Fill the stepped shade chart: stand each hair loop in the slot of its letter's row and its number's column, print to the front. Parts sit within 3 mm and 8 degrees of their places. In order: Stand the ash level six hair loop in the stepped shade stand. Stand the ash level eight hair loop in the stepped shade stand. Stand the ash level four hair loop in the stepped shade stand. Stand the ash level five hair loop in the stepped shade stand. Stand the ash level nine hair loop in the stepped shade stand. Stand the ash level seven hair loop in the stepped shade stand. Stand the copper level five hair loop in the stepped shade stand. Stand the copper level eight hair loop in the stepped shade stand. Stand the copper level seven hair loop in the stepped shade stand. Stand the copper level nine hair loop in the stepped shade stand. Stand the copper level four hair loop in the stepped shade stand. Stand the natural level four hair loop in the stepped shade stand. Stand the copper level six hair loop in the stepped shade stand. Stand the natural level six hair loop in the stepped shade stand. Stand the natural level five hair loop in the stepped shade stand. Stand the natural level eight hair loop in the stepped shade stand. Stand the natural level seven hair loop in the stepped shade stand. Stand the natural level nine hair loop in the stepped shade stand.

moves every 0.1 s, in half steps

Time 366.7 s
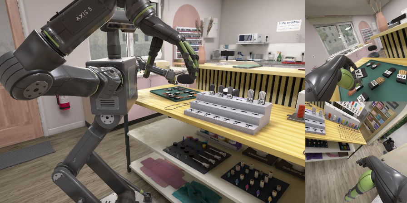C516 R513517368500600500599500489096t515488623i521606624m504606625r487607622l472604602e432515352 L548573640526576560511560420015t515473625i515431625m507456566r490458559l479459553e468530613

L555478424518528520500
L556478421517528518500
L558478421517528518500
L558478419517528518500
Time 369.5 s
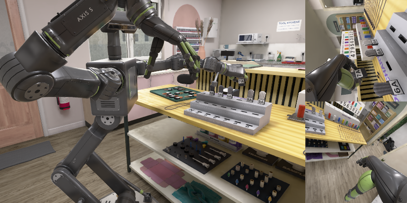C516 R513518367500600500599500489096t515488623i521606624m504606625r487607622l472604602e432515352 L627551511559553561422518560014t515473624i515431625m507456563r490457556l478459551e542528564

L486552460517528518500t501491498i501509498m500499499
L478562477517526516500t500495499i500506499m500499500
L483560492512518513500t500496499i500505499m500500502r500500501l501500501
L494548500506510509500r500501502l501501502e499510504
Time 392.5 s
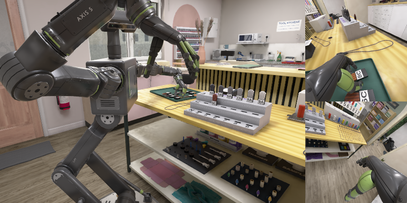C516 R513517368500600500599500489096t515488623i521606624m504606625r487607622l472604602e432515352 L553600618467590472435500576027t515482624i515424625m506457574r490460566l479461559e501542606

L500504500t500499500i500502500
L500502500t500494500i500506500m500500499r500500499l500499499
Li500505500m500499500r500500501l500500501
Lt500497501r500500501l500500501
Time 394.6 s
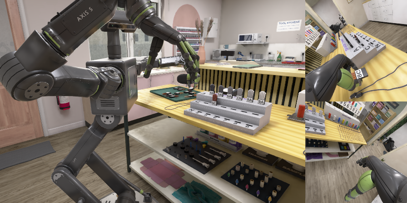C516 R513517368500600500599500489096t515488623i521606624m504606625r487607622l472604602e432515352 L573572579497599490443507582014t515474624i516433626m507456564r491459557l479460552e490534610

L517460397512502474500
Re498500500 L515464397512502474500e510490498
L513466398512500474500i501513497m500499500r500498499l500499500
L513466398514498474500
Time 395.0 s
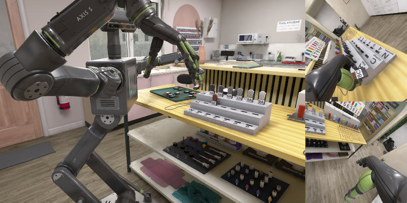C516 R513517367500600500599500489096t515488623i521606624m504606625r487607622l472604602e432515352 L578564556516599500446509583015t515474624i516433626m507455563r490458556l479459551e493533609

L517470397516498473500
L521472396515498471500
L525478396516496473500e568486466
L530482399518494473500
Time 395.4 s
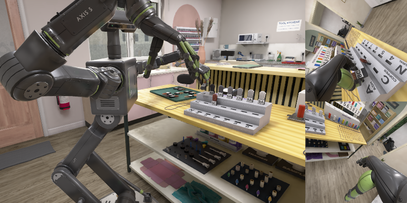C516 R513517367500600500599500489096t515488623i521606624m504606625r487607622l472604602e432515352 L583558534536593512446510584015t515474624i515433626m507455563r490457556l478458551e506531604

L536488400520492472500
L543494402520492472500
L552502406522492472500
L558514411522492474500
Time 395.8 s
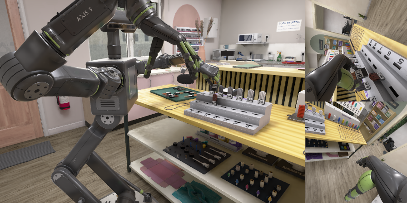C516 R513517367500600500599500489096t515488623i521606624m504606625r487607622l472604602e432515352 L594556512552580529443508582015t515474624i515433626m507455563r490457556l478458551e526529588

L563522416522490474500
L564528421524488473500e566506394
L565538425526488473500
L566546429526490475500
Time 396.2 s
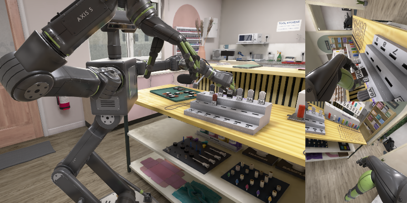C516 R513517367500600500599500489096t515488623i521606624m504606625r487607622l472604602e432515352 L608562494563562546438505578015t515474624i515433626m507455563r490457556l478458551e542530564

L562556443525490477500
L554560459522490480500
L540554479515492488500
L526542495509496494500
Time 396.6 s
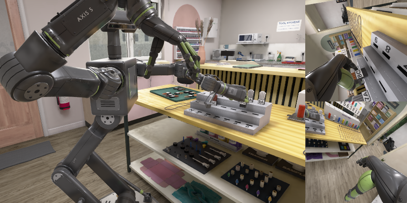C516 R513518367500600500599500489096t515488623i521606624m504606625r487607622l472604602e432515352 L619572484567546559433501575015t515474624i515433626m507455563r490457556l478458551e547538544

L512524505e501508487
L502508508502500500500
hold
hold
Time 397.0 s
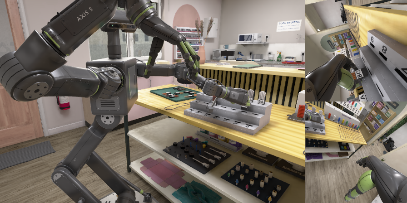C516 R513517367500600500599500489096t515488623i521606624m504606625r487607622l472604602e432515352 L622576484567543561433500574015t515474624i515433626m507455563r490457556l478458551e547539543

hold
hold
hold
L498500507
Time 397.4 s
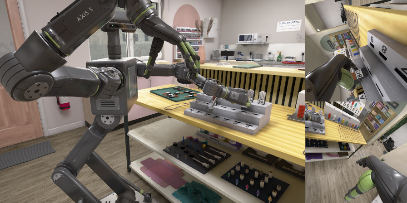C516 R513518367500600500599500489096t515488623i521606624m504606625r487607622l472604602e432515352 L622576484567543561433500574015t515474624i515433626m507455563r490457556l478458551e547539543

hold
hold
hold
L498498500500500498500
L496504501499502496500t502489498
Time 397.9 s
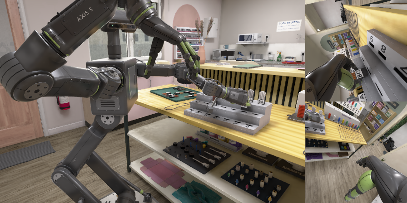C516 R513518367500600500599500489096t515488623i521606624m504606625r487607622l472604602e432515352 L622577484567543561433501574015t515474624i515433626m507455563r490457556l478458551e547539543

L494508501501504496500
L497510503501504496500
L499508502
L499508502
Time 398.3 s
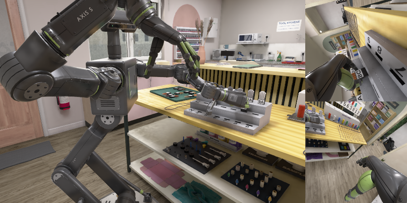C516 R513517367500600500599500489096t515488623i521606624m504606625r487607622l472604602e432515352 L621579484569541559434502575016t516475625i515434626m507455563r490457556l478458551e547541544

L499508502
L499510502i501511497
L499510502
L499508502
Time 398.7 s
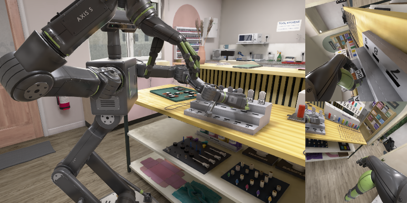C516 R513518367500600500599500489096t515488623i521606624m504606625r487607622l472604602e432515352 L622582484569541559434502575016t516475625i515434626m507455563r490457556l478458551e547542544

L498504500
Lt500489497
hold
L499498502
